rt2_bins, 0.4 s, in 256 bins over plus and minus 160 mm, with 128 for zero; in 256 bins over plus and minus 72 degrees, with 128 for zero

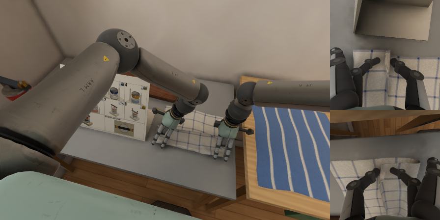R 512 -158 25, 0 0 -100, -100 0 0, 22, tips 0 -21 145, 23 95 135, 0 19 146, -23 97 134. L 510 124 23, 0 41 -91, 100 1 0, 22, tips 0 21 145, 23 -97 134, 0 -19 146, -23 -95 136. Base. Camera 128 17 689, 59 14 -80, 24 -97 0

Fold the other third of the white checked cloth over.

0 132 128 145 128 128 128 183 128 129 128 128 131 126 128 128 128 128 128 128 132 128 145 128 128 128 182 128 128 128 128 126 126 128 129 129 128 128 128 128 128 128
